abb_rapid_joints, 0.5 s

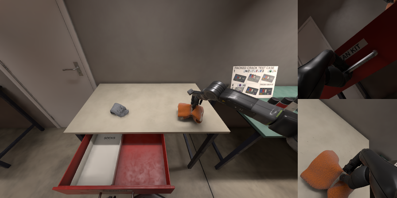R joints 80 55 -80 92 -124 62 -132, 588 -309 259, 3 0 -100, 100 -8 3, 6, tips 19 32 125, 21 54 126, 4 52 128, -13 48 122, -28 49 109. L joints -8 42 -91 99 -100 -97 122, 162 171 32, 82 0 -57, -57 1 -82, 0, tips 15 -44 123, 21 -51 126, 5 -47 122, -13 -47 121, -28 -57 110. Torso joints 305. Base. Camera 95 -1 713, 78 -1 -63, -2 -100 0
T_ROB_R: MoveAbsJ [80.0,54.9,-79.9,91.9,-124.1,62.1,-132.4], vmax, fine, tool0;
T_ROB_R: g_MoveTo 5.7;
T_ROB_R: Set_thumb [19.1,32.2,125.0];
T_ROB_R: Set_index [21.1,53.6,126.5];
T_ROB_R: Set_middle [4.2,52.2,127.9];
T_ROB_R: Set_ring [-12.8,47.7,122.2];
T_ROB_R: Set_little [-27.6,49.0,108.8];
T_ROB_L: MoveAbsJ [-7.8,42.3,-90.9,99.1,-100.1,-97.0,122.2], vmax, fine, tool0;
T_ROB_L: g_MoveTo 0.0;
T_ROB_L: Set_thumb [15.1,-43.9,122.7];
T_ROB_L: Set_index [21.2,-51.4,125.8];
T_ROB_L: Set_middle [4.8,-47.2,122.2];
T_ROB_L: Set_ring [-12.9,-46.5,121.5];
T_ROB_L: Set_little [-28.3,-57.0,110.0];
Set_torso [305.1];
Set_base [0.0,0.0,0.0];

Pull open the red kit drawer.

T_ROB_R: MoveAbsJ [80.1,54.9,-79.9,92.0,-124.0,62.3,-132.4], vmax, fine, tool0;
T_ROB_R: g_MoveTo 0.0;
T_ROB_R: Set_thumb [21.3,77.8,100.6];
T_ROB_R: Set_index [18.3,24.4,111.8];
T_ROB_R: Set_middle [5.2,35.0,117.8];
T_ROB_R: Set_ring [-12.4,47.4,122.0];
T_ROB_R: Set_little [-27.5,49.3,108.8];
T_ROB_L: MoveAbsJ [-8.5,42.0,-91.2,99.4,-100.7,-97.7,121.9], vmax, fine, tool0;
T_ROB_L: g_MoveTo 0.3;
T_ROB_L: Set_thumb [20.5,-79.7,100.8];
T_ROB_L: Set_index [18.5,-26.3,112.8];
T_ROB_L: Set_middle [5.0,-43.0,119.5];
T_ROB_L: Set_ring [-11.6,-41.7,119.0];
T_ROB_L: Set_little [-26.9,-52.9,108.8];
Set_base [0.2,-0.1,0.0];
